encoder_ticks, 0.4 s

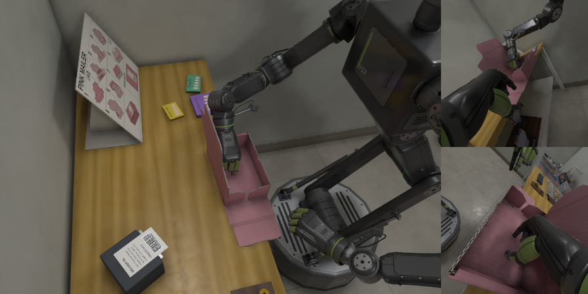R joints 38 14 -41 79 64 -79 -55, 468 -17 778, 0 0 -100, -1 100 0, 23, tips 15 20 125, 15 71 125, 6 43 74, -10 40 66, -21 39 60. L joints -2 76 -38 107 163 -32 -113, 342 238 811, 20 -50 -84, -43 73 -53, 22, tips 15 -21 124, 15 -73 126, 6 -43 74, -10 -40 66, -22 -39 60. Torso joints 412. Base. Camera 688 620 1680, -17 -62 -77, -97 23 4
2482,2209,1579,2943,2777,1153,1422,23,15,20,125,15,71,125,6,43,74,-10,40,66,-21,39,60,2029,2913,1613,3264,3903,1687,766,22,15,-21,124,15,-73,126,6,-43,74,-10,-40,66,-22,-39,60,412,0,0,2048

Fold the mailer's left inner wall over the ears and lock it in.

2470,2211,1580,2932,2781,1164,1405,23,13,22,125,14,79,126,6,43,73,-10,40,66,-21,39,59,1788,2719,1845,3210,3886,1683,631,22,15,-21,124,15,-72,126,6,-44,74,-10,-40,66,-21,-39,60,413,0,0,2048
